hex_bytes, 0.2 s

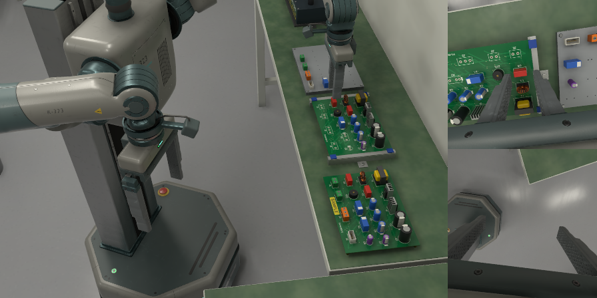R -177 772 684, 0 100 0, -37 0 -93, 128. L 252 964 1240, 0 100 0, -8 0 100, 39. Base. Camera 1039, -5 69 72, 100 7 0

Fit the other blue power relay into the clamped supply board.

8008008008008008000008049FD7FE800800800B1F800800800
